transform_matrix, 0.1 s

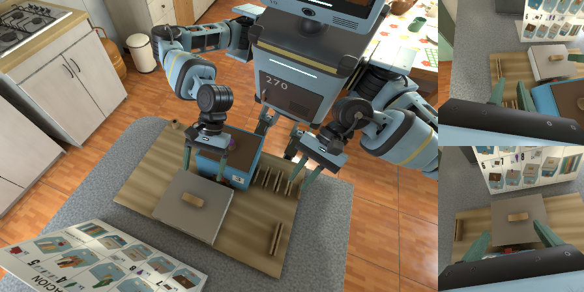R 589 -42 191, 57 17 -81, 29 -96 0, 92. L 473 193 212, 66 -9 -74, -13 -99 0, 26. Base. Camera 780 165 743, -43 -33 -84, -58 81 -2
right matrix: 0.773 0.286 0.566 0.589 0.229 -0.958 0.170 -0.042 0.591 -0.002 -0.806 0.191; gripper: 0.092
left matrix: 0.738 -0.133 0.662 0.473 -0.099 -0.991 -0.089 0.193 0.668 0.000 -0.744 0.212; gripper: 0.026
base: 0.000 0.000 0.000

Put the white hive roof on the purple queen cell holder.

right matrix: 0.787 0.231 0.572 0.633 0.190 -0.973 0.132 -0.042 0.587 0.004 -0.810 0.181; gripper: 0.097
left matrix: 0.737 -0.133 0.662 0.473 -0.099 -0.991 -0.090 0.193 0.668 0.001 -0.744 0.212
